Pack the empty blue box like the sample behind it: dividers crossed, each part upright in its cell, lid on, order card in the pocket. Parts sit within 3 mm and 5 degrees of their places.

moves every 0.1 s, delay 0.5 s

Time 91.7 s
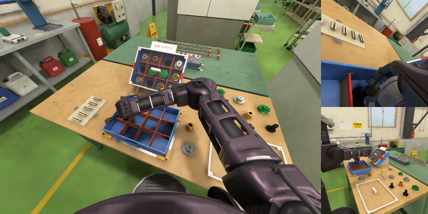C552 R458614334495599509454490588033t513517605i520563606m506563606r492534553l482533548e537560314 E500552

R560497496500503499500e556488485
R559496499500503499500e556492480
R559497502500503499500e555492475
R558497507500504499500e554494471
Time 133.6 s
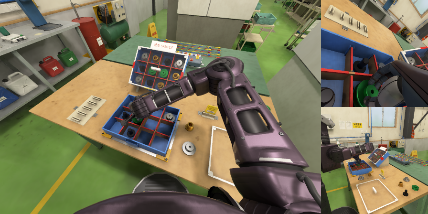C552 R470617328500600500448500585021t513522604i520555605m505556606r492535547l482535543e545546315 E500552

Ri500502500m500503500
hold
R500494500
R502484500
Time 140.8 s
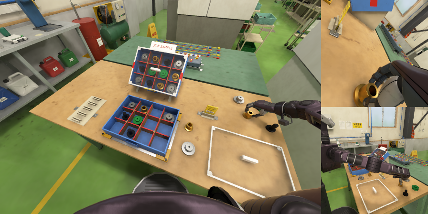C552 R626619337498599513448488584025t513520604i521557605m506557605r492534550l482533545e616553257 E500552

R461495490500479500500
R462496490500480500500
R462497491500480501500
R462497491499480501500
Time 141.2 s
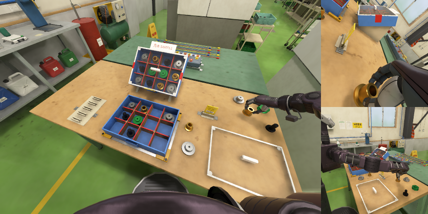C552 R616610335496599513433488573025t513520604i520557605m505557606r492535548l482534544e617551253 E500552

R461496491500480500500
R460496491500480500500
R459496490500480500500e498496511
R458496489499480500500e497496514
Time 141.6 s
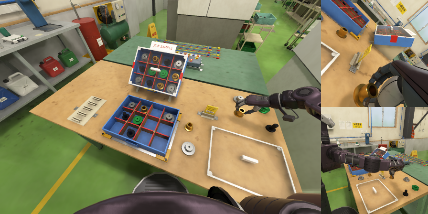C552 R601608331493599511415488552025t513520604i520557605m505557606r492535547l482535543e617551253 E500552

R456495489500480500500e497497516
R452496489500480500500e495499518
R449495488500480501500e493498521
R446495487500481501500e490497523
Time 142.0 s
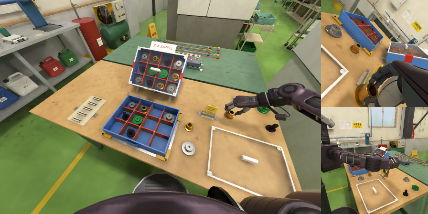C552 R584608327490599508403488523025t513520604i520557605m505557606r492535547l482535543e616551257 E500552

R444495487500482500500e489496526
R443495486500483500500e487495528
R443495486500485500500
R442495486500487501500
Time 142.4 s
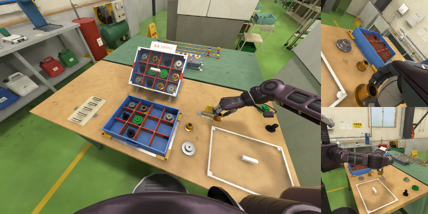C552 R565606323488599505401488496025t513520604i520557605m505557606r492535547l482535543e614550264 E500552

R442495486500489501500
R442495486500491501500e475495534
R443495486500493500500e474492533
R443494486500495500500e470492533
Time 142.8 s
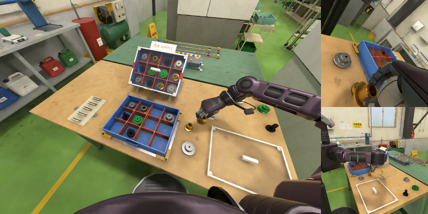C552 R546604318487599502404488475025t513520604i520557605m505557606r492535547l482535543e609548275 E500552

R442494486500496500500e464492534
R442495485500496501500e460492533
R443495486500496501500e457492531
R445497486500497501500e454494528
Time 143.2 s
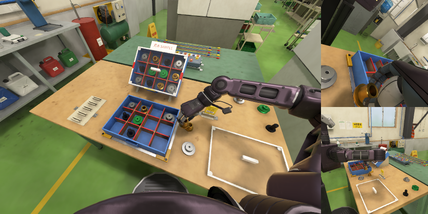C552 R523603313487599500409488461025t513520604i520557605m505557606r492535547l482535543e599545289 E500552

R449500488500497500500e455494524
R461504491
R475508494501499501500t500519494i498492498r500501499
R488507496
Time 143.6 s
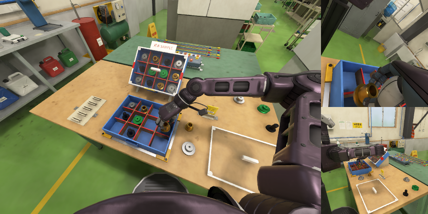C552 R501601307487599499411488455025t513520604i520557605m505557606r492535547l482535543e584542302 E500552

hold
R499499500500500500500
hold
hold
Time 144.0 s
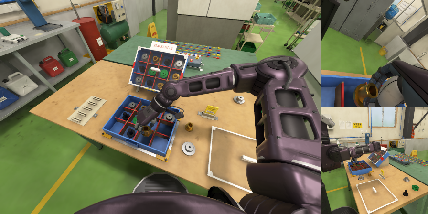C552 R484602303487599498413488452025t513520604i520557605m505557606r492535547l482535543e570541309 E500552

hold
hold
R499500499
hold
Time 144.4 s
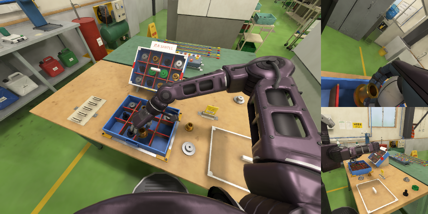C552 R482603303487599499413488451025t512520604i520557605m505557606r492536547l482535543e568542310 E500552

R500500499
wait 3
R499509499
R499520499
R499530499
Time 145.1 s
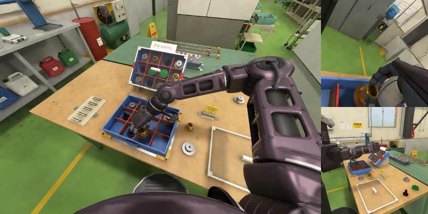C552 R482604303487599499413488451025t512520604i520557605m505557606r492536547l482535543e569542310 E500552

R499532499e495519503
R499527499e494515502
R499519499t501514497i499494499m500492498e497510501
R499512499t500505499i500498499m500497499e497506501
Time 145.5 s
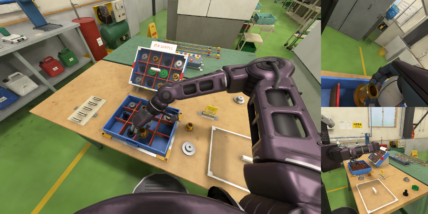C552 R482607303487599499413488452025t512520604i520557605m505557606r492536547l482535543e568545310 E500552

R499509499t500499500i500501500m500501500e499506500
Rt500497500i500503500m500503500e499505500
Rt500496500i500504500m500504500
hold
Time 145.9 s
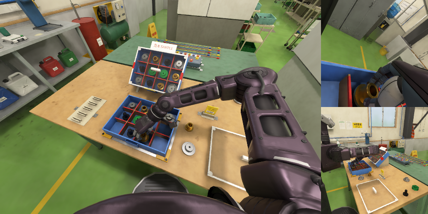C552 R482618302487599498414488451025t512520604i520557605m505557606r492536547l482535543e567551311 E500552

Rt500499500m500503499r500499502l500500501
Rt501500500i500501500r500499503l500499503
R499494500r500497504l501498505
R499484500r500499505l500499503
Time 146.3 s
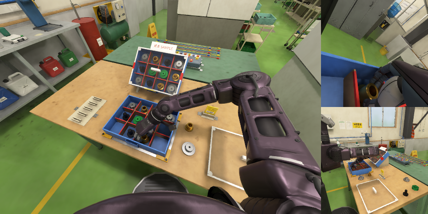C552 R482621303486599499413488452030t512517604i520560605m505560606r492536547l482535543e566553311 E500552

R503470503500502500500i500501500
R511458508500505500500r500500503l500500501e519471492
R522460517500510500500t500496500i500505500m500504500e527470487
R533472526500516500500r500500502l501500501e537480481
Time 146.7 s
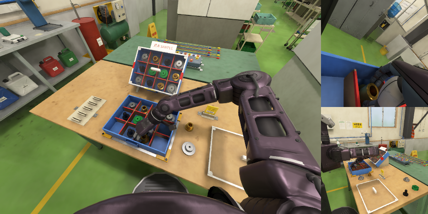C552 R482621302487599499413488451035t512515604i520562605m505563605r492535549l482534545e566552311 E500552

R540488533500519500500l500500501e540492478
R543498535500520500500l500500501
R543502536500521499500l500500501
R543504535500521499500l500500501
